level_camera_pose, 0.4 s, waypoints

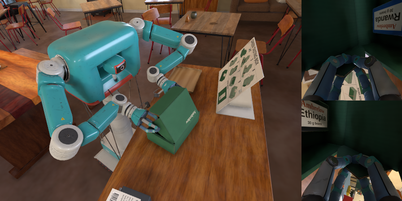R -18 593 475, 82 29 -50, -14 -74 -66, 3, tips 0 -8 123, 8 0 123, 0 9 124, -7 0 122. L 116 593 654, 69 30 -66, -61 74 -29, 4, tips 0 7 123, 7 0 123, 0 -10 123, -9 0 122. Base. Camera 719, -6 67 74, 100 8 0
R496648369582529450486426434003t500500500i500500500m500500500r500500500 L529648413569530434439574471004t500500500i500500500m500500500r500500500 B500500500

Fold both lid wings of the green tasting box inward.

R495651369584520449482423439000t500510494i487501492m500480487r512501492 L528650414570520432445577467000t500489494i485501491m501518489r512501494
